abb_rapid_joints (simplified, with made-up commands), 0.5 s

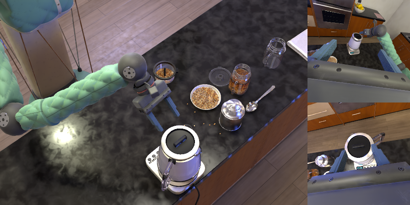R joints 68 19 -48 91 -147 91 44, 979 -30 334, 69 7 -72, 7 -100 -3, 64. L joints 63 49 -16 136 66 -88 -137, 635 241 576, 82 -44 -37, -42 -90 14, 110. Torso joints 764. Camera 1465 -472 1470, -42 34 -84, 65 76 -2
T_ROB_R: MoveAbsJ [68.3,18.6,-47.7,91.1,-147.2,91.4,43.6], v10, fine, tool0;
T_ROB_R: g_MoveTo 64.0;
T_ROB_L: MoveAbsJ [63.0,48.8,-15.5,135.5,66.0,-88.3,-136.7], v10, fine, tool0;
T_ROB_L: g_MoveTo 110.0;
Set_torso [763.7];

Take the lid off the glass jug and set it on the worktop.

T_ROB_R: MoveAbsJ [71.2,17.3,-51.6,85.1,-147.8,90.4,45.8], v80, fine, tool0;
T_ROB_L: MoveAbsJ [63.2,48.8,-15.6,135.6,66.1,-88.4,-136.7], v10, fine, tool0;
Set_torso [762.9];
